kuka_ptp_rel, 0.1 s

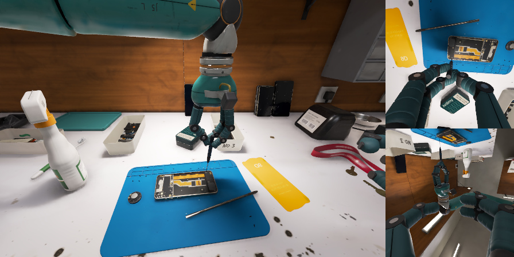R joints -15 49 3 120 -40 44 -5, 338 -223 932, 50 87 0, -87 50 -1, 33, tips 0 -26 130, 12 25 131, -12 24 131. L joints 88 20 -70 74 -102 88 168, 484 -47 863, 0 0 -100, -13 99 0, 0, tips 0 9 145, 12 -7 147, -12 3 143. Torso joints 470. Base. Head -1 29. Camera 198 -1 1047, 88 -1 -48, -1 -100 0

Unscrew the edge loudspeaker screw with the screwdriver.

R: GRIP(33.7)
